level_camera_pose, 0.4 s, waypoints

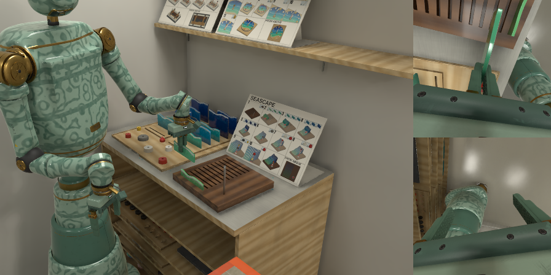R -328 785 1040, 0 100 0, -36 0 -93, 110. L -100 712 1447, -1 100 0, -79 -1 -61, 5. Base. Camera 1707, 0 41 91, 100 -1 0
R418696510500600500464500407110 L475678612499600500421499439005 B500500500

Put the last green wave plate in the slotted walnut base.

L485682590500600500421500439000
